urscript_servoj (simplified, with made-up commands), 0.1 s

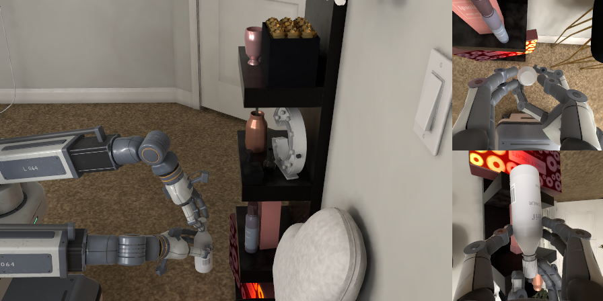R joints -8 83 16 55 -41 -157, 631 39 118, 62 62 -47, -71 71 0, 41, tips 0 -30 145, 12 28 147, -12 28 147. L joints -14 104 87 -5 -79 104, 632 45 190, 43 -1 -90, -1 -100 1, 31, tips 0 25 146, 12 -23 147, -12 -23 147. Torso joints 186. Camera 677 -922 967, 2 86 -50, 100 -2 0
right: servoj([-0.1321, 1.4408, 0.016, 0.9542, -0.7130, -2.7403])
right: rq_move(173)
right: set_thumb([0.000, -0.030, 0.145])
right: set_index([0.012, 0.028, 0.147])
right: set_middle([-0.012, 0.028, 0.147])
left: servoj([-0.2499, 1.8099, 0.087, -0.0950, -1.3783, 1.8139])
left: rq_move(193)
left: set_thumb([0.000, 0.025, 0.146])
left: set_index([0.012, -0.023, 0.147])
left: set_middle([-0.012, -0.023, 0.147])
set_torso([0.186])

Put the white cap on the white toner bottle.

right: rq_move(202)
right: set_thumb([0.000, -0.003, 0.136])
right: set_index([0.012, 0.008, 0.141])
right: set_middle([-0.012, 0.006, 0.140])
left: servoj([-0.2514, 1.8108, 0.088, -0.0991, -1.3811, 1.8237])
left: rq_move(191)
left: set_thumb([0.000, 0.026, 0.145])
left: set_middle([-0.012, -0.024, 0.147])
